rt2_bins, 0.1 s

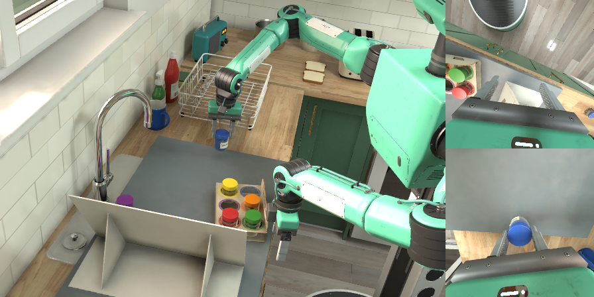R 524 -391 116, 1 1 -100, 98 -18 1, 47. L 507 198 164, 1 0 -100, 20 98 0, 90. Base. Camera 935 1098 1071, -23 -81 -55, -97 21 9

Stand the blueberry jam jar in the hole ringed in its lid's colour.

0 126 138 130 128 128 114 171 128 128 128 128 128 128 46 128 128 128
